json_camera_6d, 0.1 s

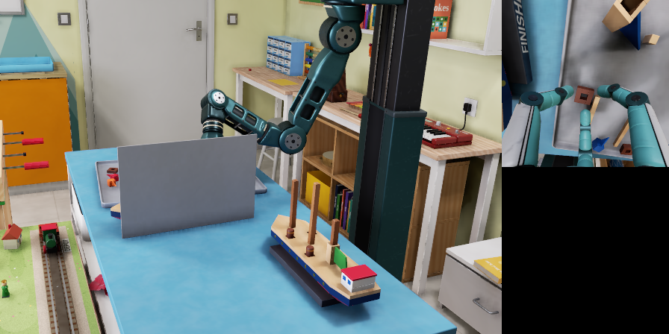R -116 48 1616, -3 94 33, -2 -33 94, 44, tips 0 -30 153, 26 15 152, -26 15 153. Base. Camera 624, 3 -94 -34
{"arm": {"position": [-0.116, 0.048, 1.616], "rotation": [-0.999, -0.025, -0.028, -0.018, -0.335, 0.942], "gripper": 0.044, "thumb": [0.000, -0.030, 0.153], "index": [0.026, 0.015, 0.152], "middle": [-0.026, 0.015, 0.153]}, "base": [0.000, 0.000, 0.000]}

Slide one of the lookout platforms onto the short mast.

{"arm": {"position": [-0.117, 0.058, 1.620], "rotation": [-0.999, -0.021, -0.035, -0.026, -0.335, 0.942], "gripper": 0.044, "thumb": [0.000, -0.030, 0.153], "index": [0.026, 0.015, 0.152], "middle": [-0.026, 0.015, 0.153]}, "base": [0.000, 0.000, 0.000]}
